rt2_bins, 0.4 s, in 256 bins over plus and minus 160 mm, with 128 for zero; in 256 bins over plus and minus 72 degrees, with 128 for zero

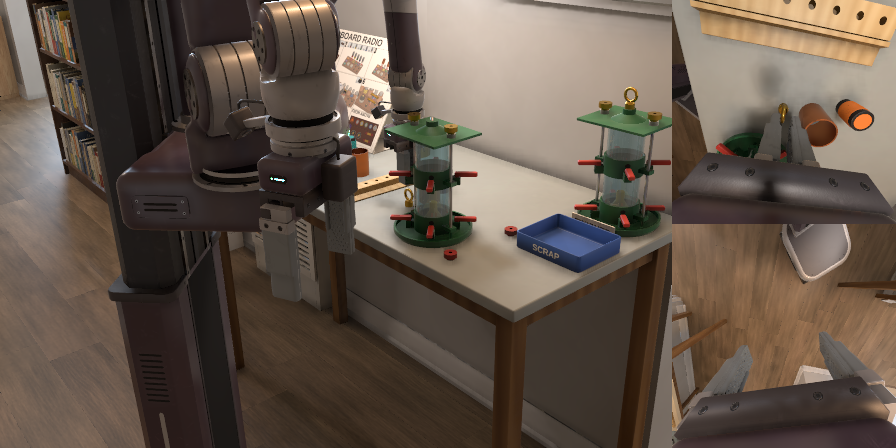R 190 -393 331, 0 0 -100, 34 94 0, 94. L 204 504 68, 0 -1 -100, 76 65 0, 14. Base. Camera 345 -1055 686, -18 89 -42, 98 17 -6

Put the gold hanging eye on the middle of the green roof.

0 128 128 128 128 128 128 0 128 128 126 128 128 128 217 128 128 128
